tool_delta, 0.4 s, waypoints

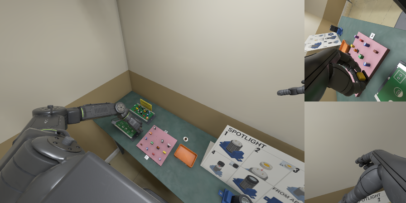R 350 175 211, -27 68 68, 93 1 36, 81, tips 13 -10 103, 18 89 104, 3 90 105, -11 90 102, -24 88 86. L -89 665 377, 27 93 23, -71 3 70, 21, tips 13 -21 104, 20 -53 105, 5 -56 106, -9 -36 47, -18 -35 43. Base. Camera 756, 0 73 69, 100 0 0

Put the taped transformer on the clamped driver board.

R499500498500500500500 L500499499500500500485t500486496i499505498m500509497r500500500l500500500 B527558534
